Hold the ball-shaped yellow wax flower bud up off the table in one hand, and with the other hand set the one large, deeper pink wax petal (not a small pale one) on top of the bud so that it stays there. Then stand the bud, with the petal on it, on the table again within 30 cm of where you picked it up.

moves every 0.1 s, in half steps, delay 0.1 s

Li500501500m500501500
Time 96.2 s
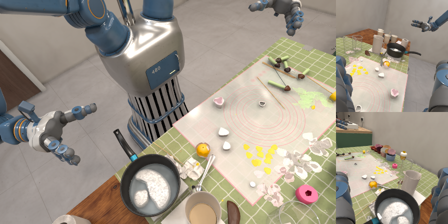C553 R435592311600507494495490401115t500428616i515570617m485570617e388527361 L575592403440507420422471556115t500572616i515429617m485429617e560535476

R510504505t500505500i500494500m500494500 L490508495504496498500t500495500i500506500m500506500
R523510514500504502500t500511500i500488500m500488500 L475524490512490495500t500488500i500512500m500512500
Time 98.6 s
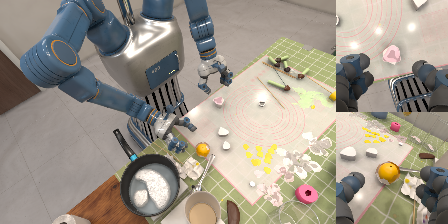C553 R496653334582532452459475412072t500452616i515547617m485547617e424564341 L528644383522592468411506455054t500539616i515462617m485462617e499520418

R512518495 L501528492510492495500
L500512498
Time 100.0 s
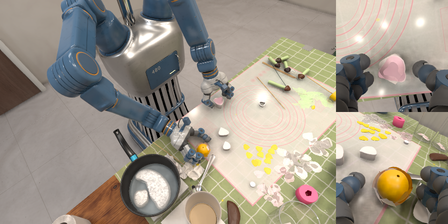C553 R508662328582532452459475412072t500452616i515547617m485547617e433574342 L532660380526593476414511451054t500539616i515462617m485462617e491537406

L500500500
hold
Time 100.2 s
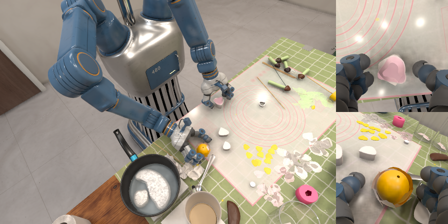C553 R509662327582532452459475412072t500452616i515547617m485547617e433575342 L532660379526593475414511451054t500539616i515462617m485462617e491538405

hold
R500500500 Lt500497500i500503500m500503500
Lt500492500i500508500m500508500
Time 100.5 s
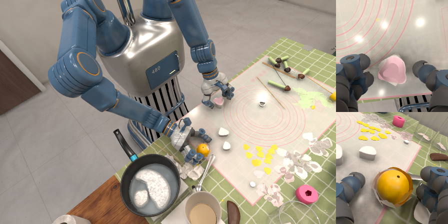C553 R509663327582532452459475412072t500452616i515547617m485547617e433575342 L532660379526593475414511451054t500539616i515462617m485462617e491538405

Lt500494500i500504500m500504500
Lt500498500
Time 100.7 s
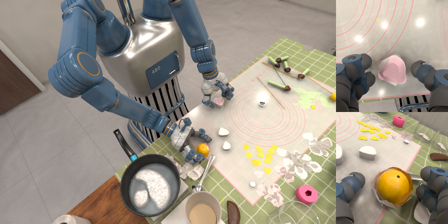C553 R509663327582532452459475412072t500452616i515547617m485547617e433575342 L532660380526593475414511451047t500535616i515466617m485466617e491538405

Lt500499500i500502500m500502500
Lt500495500i500505500m500505500
Lt500495500
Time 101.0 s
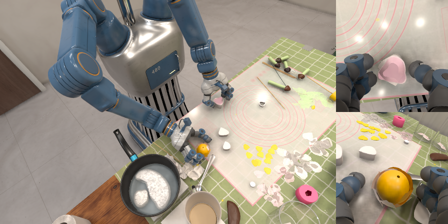C553 R509663327582532452459475412072t500452616i515547617m485547617e433575342 L532660380526593475414511451044t500534616i515467617m485467617e491538405

Lt500495500i500505500m500505500
Lt500499500i500501500m500501500
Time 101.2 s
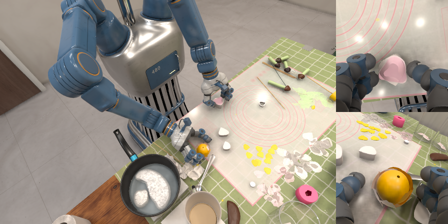C553 R509663327582532452459475412072t500452616i515547617m485547617e433575342 L532660380526593475414511451038t500530616i515470617m485470617e491538405

Lt500499499i500501499m500501499
Lt500497499i500502499m500503499
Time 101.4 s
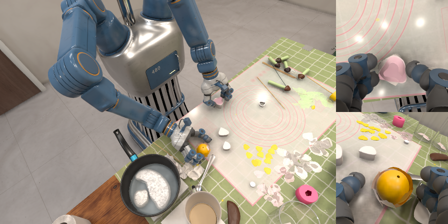C553 R509663327582532452459475412072t500452616i515547617m485547617e433575342 L532660380526593475414511451037t500530616i515472617m485470618e491538405

hold
Li500501500
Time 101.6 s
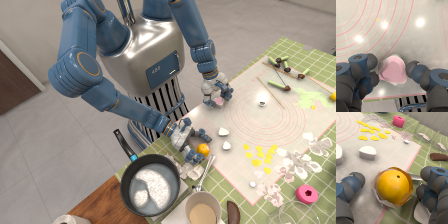C553 R509663327582532452459475412072t500452616i515547617m485547617e433575342 L532660380526593475414511451035t500529615i515472617m484471617e491538405

Lt500498500
hold
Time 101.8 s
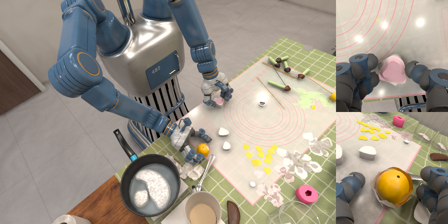C553 R509663327582532452459475412072t500452616i515547617m485547617e433575342 L532660380526593475414511451034t500529615i515473617m484470617e491538405

Rt500508500i500507500m500493500
Rt500509500i500505500m500494500
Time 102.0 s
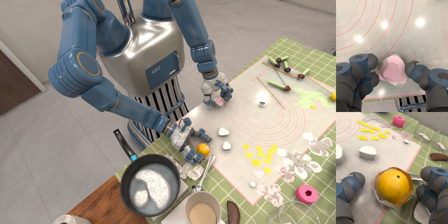C553 R509663327582532452459475412072t500452616i515547617m485546617e433575342 L532660380526593475414511451035t500529616i515473617m484471617e491538405

Rt500509500i500508500
Rt500508500i500508499m500495501
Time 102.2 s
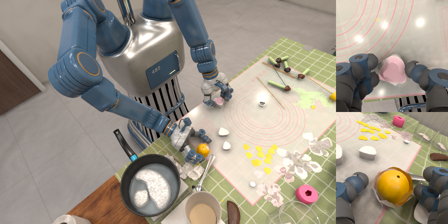C553 R509663327582532452459475412066t500458616i515551617m485542617e433575342 L532660380526593475414511451035t500529616i515473617m484471617e491538405

Rt500508500i500508499m500495501
Ri500508499m500495501
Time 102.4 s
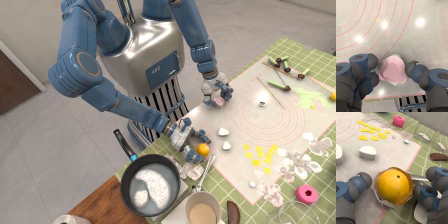C553 R509663327582532452459475412063t500462616i515555617m485540618e433575342 L532660380526593475414511451035t500529616i515473617m484471617e491538405

Ri500508499m500494500
Ri500508498m500494500
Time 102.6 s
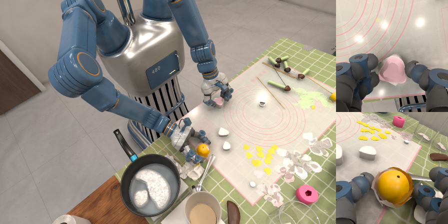C553 R509663327582532452459475412060t500466616i515559617m485538618e433575342 L532660380526593475414511451035t500529616i515473617m484471617e491538405

Ri500508497m500494499
Ri500508497m500493499
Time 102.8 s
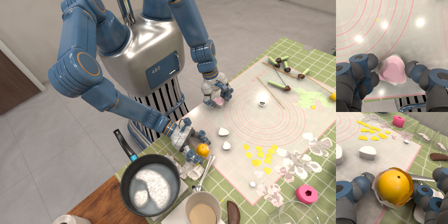C553 R509663327582532452459475412060t500466616i515564616m485535618e433575342 L532660380526593475414511451035t500529616i515473617m484471617e491538405

Rt500501499i500508497m500493498
Rt500502499i500508497m500492498
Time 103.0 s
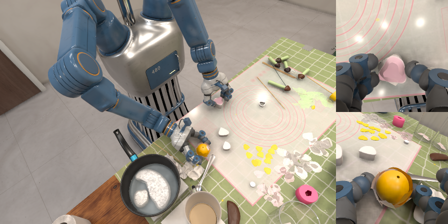C553 R509663327582532452459475412062t500466616i515568614m485533618e433575342 L532660380526593475414511451035t500529616i515473617m484471617e491538405

Rt500503498i500507497
R500498502t500504498i500506497m501492498 L500496500
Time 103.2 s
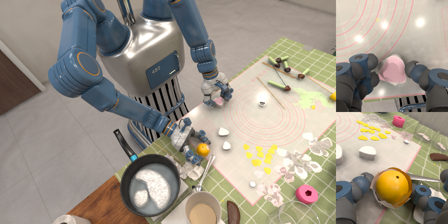C553 R509663327582532452459475412064t500466616i515572613m485532618e433575342 L532660380526593475414511451035t500529616i515473617m484471617e491538405

R500492502t500505498i500505498 L500484500498504500500m502503499
R500486500 L498468498500512500500e503472514
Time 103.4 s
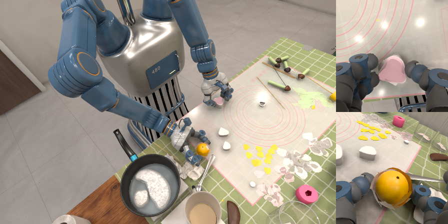C553 R509662327582533452459475412065t500466615i515575611m484532618e433575342 L532659379526593475413511451035t500529616i515473617m484471617e491537405

R500480502 L497452492500522500500e516456525
R500476502 L497444486500532500500e533444537
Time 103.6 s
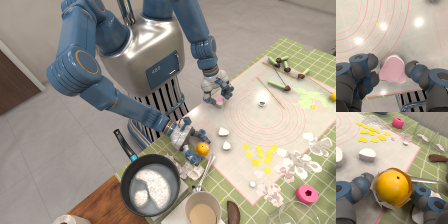C553 R509661327582532452459475412066t500467615i515578610m484532618e433574342 L531655379525593474411511457035t500529616i515473617m485471617e491534407

R502470500500496500500 L497446482502536500500e547448542
R504470502500494500500 L494450475502536502500e559454545
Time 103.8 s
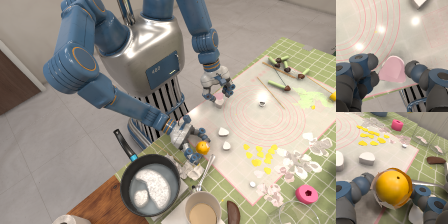C553 R509658327582533453459475412066t500467615i515578610m484532618e433571342 L531649377521593471406511469035t500529616i515473617m485471617e494528411

R502468502498490500500 L492454471502536502500e571462546
R502466504498486500500 L494460471502536500500
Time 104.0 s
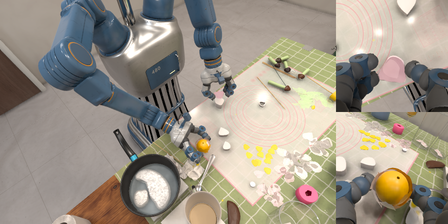C553 R509654328583532455462475411066t500467615i515578610m484532618e432568342 L530643374516594469402511482035t500529616i515473617m485471617e500523416

R504464504500484500500 L494464469502538500500
R508462507500482500500 L493464467500538500500e606500558
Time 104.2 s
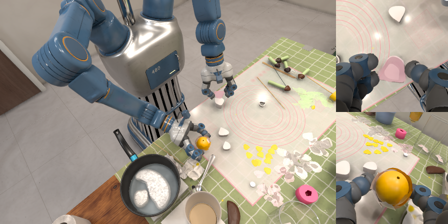C553 R509651328586532460467475409066t500467615i515578610m484532618e431564342 L530639371512594468401511497035t500529616i515473617m485471617e509520421

R511464509498482500500 L493464465500536500500e586512549
R509466509498484500500 L489468465502536500500e577524538
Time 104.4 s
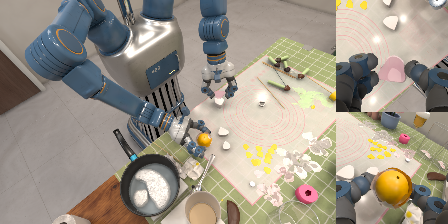C553 R511647329588532466473474407066t500467615i515578610m484532618e430560343 L529635367507594467401511511035t500529616i515473617m485471617e521520427

R511470511498486500500 L489472463502538502500e566528529
R513476513500486500500 L487474461500538502500e551532516
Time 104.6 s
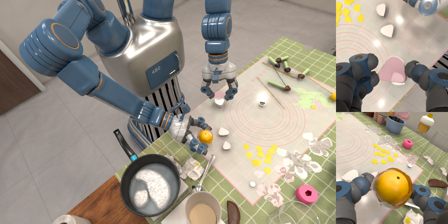C553 R512643330590532471479474406066t500467615i515578610m484532618e429557343 L528632363503594467404511525035t500529616i515473617m485471617e530522432

R513482511500488500500 L485476459500538502500
R513486511498492500500 L485478457500538500500
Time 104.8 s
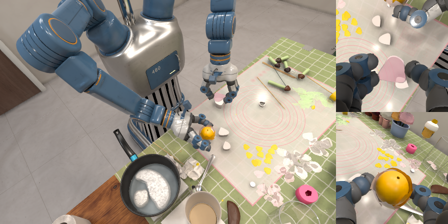C553 R513641331591532475484474405066t500467615i515578610m484532618e429554344 L527629358497594467408511538035t500529616i515473617m485471617e535526434

R513492511498494500500 L485482457500538500500
R511496511500494500500 L483484455502536500500
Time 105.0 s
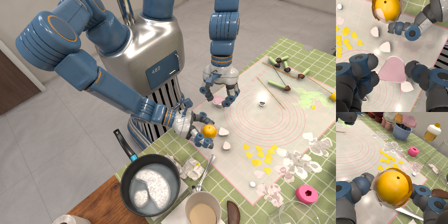C553 R515639333592532478486473405066t500467615i515578610m484532618e429553344 L525627353492594468415511552035t500529616i515473617m485471617e539530434

L480488450502536500500m500503500
L478494446500536500500
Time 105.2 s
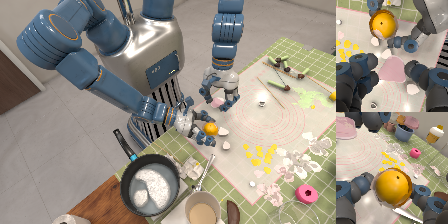C553 R516639334593532480488473404066t500467615i515578610m484532618e430553344 L524625348488595470423510563035t500529616i515473617m485471617e541535432

L480502446500534500500
L480508450500530500500
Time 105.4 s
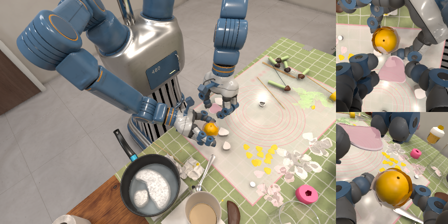C553 R516639333593532480488473404066t500467615i515578610m484532618e430553344 L521625342484595472432510573035t500529616i515473617m485470618e542541428

L481516458500518500500
L482524469
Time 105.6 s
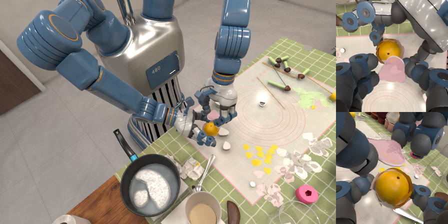C553 R516639333592532480488473404066t500467615i515578610m484532618e430553344 L519626337481595475440509579035t500529616i515473617m485471618e540547424

L487524481500502500500
L495520490
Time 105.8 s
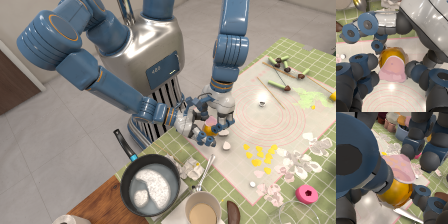C553 R516639333593532480488473404066t500467615i515578610m484532618e430553344 L517629334480595475441509580035t500529616i515473617m485471618e538551420

L498510494498500500500
hold
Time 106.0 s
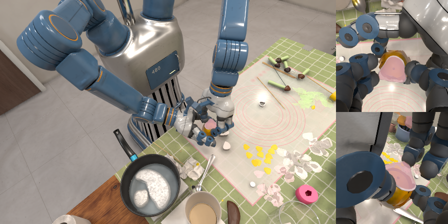C553 R516639333593532480488473404066t500467615i515578610m484532618e430553344 L517631333480595475441509581035t500529616i515473617m485471618e537553418

hold
hold
hold
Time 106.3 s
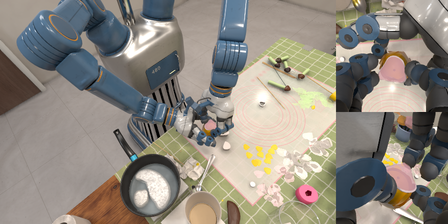C553 R516639333593532480488473404066t500467615i515578610m484532618e430553344 L517631332480595475441509580035t500529616i515473617m485471618e537553418

L498504504
L496508506
L498506504
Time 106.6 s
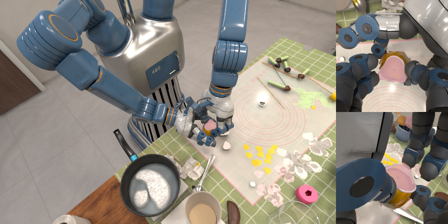C553 R516639333593532480488473404066t500467615i515578610m484532618e430553344 L517631333480595475441509580035t500529616i515473617m485471618e537553418

L500504502
L500502500
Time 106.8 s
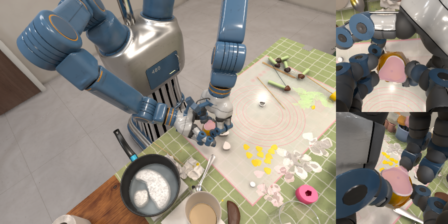C553 R516639333593532480488473404066t500467615i515578610m484532618e430553344 L517632333480595475441509580035t500529616i515473617m485471618e538553418

hold
hold
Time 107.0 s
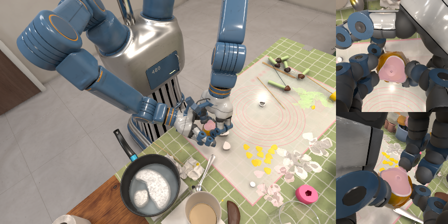C553 R516639333593532480488473404066t500467615i515578610m484532618e430553344 L517633333480595475441509580035t500529616i515473617m485471618e538554418

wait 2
Li500501500
Lt500499500i500501500m500501500
Lt500501500i500499500m500499500
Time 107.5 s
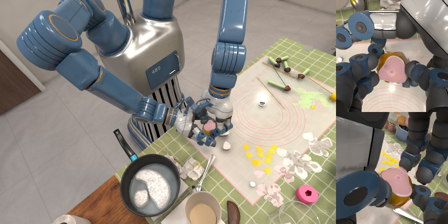C553 R516639333593532480488473404066t500467615i515578610m484532618e430553344 L517633333480595475441509580034t500529616i515473617m485471618e538554418

Lt500502500i500498500m500498500
Lt500502500i500497500m500498500
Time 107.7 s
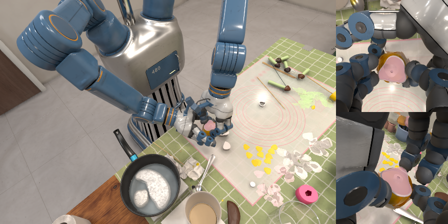C553 R516639333593532480488473404066t500467615i515578610m484532618e430553344 L517633333480595475441509580036t500530616i515473617m485470618e538554418

Lt500503500i500496500m500497500
Lt500506500i500493500m500495500
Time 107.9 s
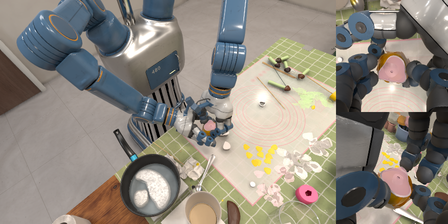C553 R516639333593532480488473404066t500467615i515578610m484532618e430553344 L517633333480595475441509580038t500531616i515472617m485469618e538554418

Lt500506500
Li500495501
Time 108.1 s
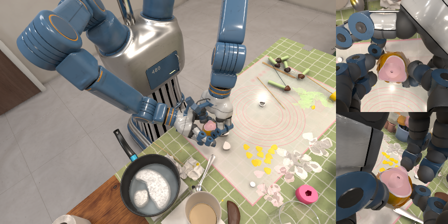C553 R516639333593532480488473404066t500467615i515578610m484532618e430553344 L517633333480595475441509580044t500534616i515468617m485466618e538554418

hold
Lm500499499
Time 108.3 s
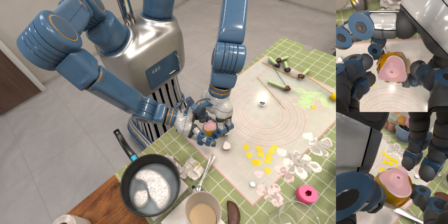C553 R516639333593532480488473404066t500467615i515578610m484532618e430553344 L517633333480595475441509580049t500536616i515466617m485465618e538554418

Li500499500
hold
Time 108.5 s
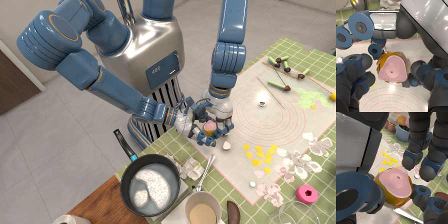C553 R516639333593532480488473404066t500467615i515578610m484532618e430553344 L517633333480595475441509580050t500537616i515465618m485464618e538554418

hold
L500482504e496482502
